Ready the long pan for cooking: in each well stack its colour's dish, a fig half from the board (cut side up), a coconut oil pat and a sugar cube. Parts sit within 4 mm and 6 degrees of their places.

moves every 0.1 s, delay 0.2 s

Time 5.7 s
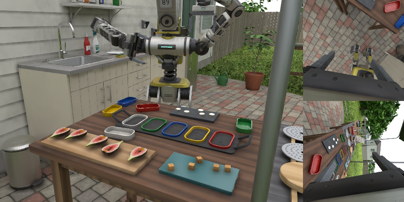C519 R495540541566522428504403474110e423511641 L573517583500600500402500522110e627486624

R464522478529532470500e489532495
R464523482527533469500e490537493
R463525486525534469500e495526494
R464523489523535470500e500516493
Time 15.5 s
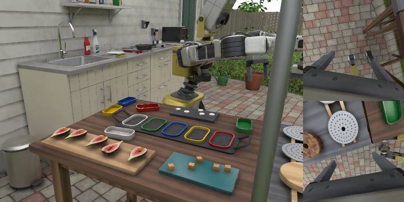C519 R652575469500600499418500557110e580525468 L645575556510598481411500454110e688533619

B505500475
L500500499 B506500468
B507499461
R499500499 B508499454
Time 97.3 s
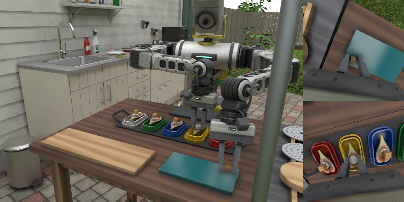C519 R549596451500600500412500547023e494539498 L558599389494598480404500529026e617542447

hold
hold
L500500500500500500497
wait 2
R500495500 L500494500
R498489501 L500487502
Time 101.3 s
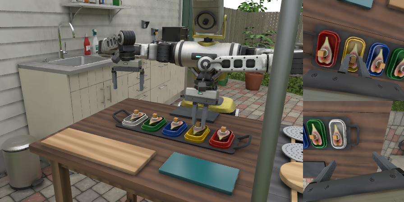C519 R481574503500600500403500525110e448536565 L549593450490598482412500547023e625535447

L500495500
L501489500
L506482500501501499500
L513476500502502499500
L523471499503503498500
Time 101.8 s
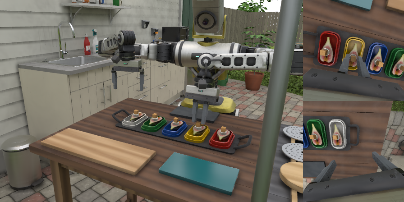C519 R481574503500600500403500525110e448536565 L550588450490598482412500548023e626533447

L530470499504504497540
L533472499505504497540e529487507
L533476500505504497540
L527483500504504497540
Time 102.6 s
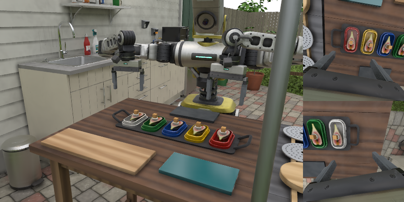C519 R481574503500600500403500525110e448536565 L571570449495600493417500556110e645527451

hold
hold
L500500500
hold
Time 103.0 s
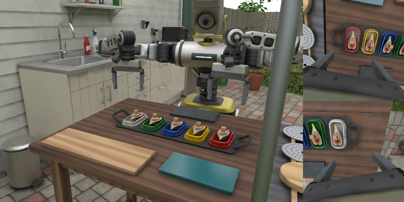C519 R481574503500600500403500525110e448536565 L572570449495600493417500556110e646527451

hold
hold
hold
hold
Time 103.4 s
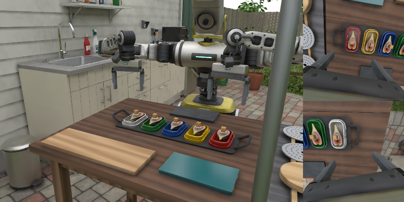C519 R481574503500600500403500525110e448536565 L572570449495600493417500556110e646527451

done
